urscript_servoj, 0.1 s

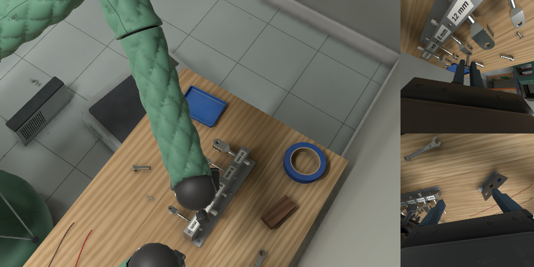R joints 91 6 -63 76 83 -116 68, 824 143 220, 0 0 -100, 0 -100 0, 110. L joints -40 143 26 103 114 -89 160, 715 432 103, -28 44 -85, -84 -55 0, 13. Torso joints 451. Camera 956 47 1268, -22 37 -90, 83 55 2
servoj([1.5824, 0.1044, -1.1077, 1.3211, 1.4507, -2.0188, 1.1889]) # right
rq_move(0) # right
servoj([-0.6897, 2.4916, 0.4529, 1.8009, 1.9865, -1.5556, 2.7943]) # left
rq_move(225) # left
set_torso([0.451])

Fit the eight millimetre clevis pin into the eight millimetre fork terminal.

servoj([-0.6913, 2.4884, 0.4559, 1.8025, 1.9836, -1.5575, 2.7964]) # left
rq_move(235) # left
